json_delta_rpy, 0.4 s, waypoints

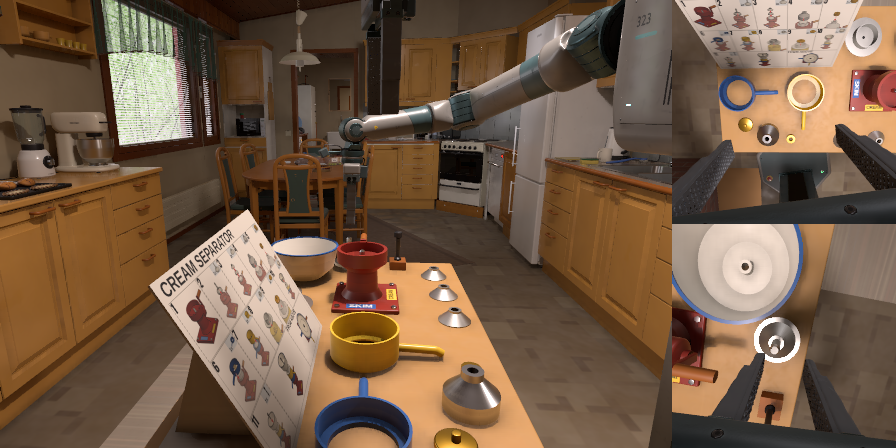R 557 -604 153, 2 1 -100, -11 -99 -2, 48. L 565 -9 463, 0 0 -100, 0 -100 0, 128. Base. Camera 674 668 449, -5 -97 -24, -100 6 -1

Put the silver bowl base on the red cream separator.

{"right": {"position": {"x": 7.3, "y": 14.6, "z": -82.1}, "rotation": {"roll": -0.8, "pitch": 1.3, "yaw": -0.8}}, "left": {"position": {"x": -1.0, "y": 0.1, "z": 0.5}}, "base": {"forward": 0.2, "left": 0.0, "turn_left": 0.0}}
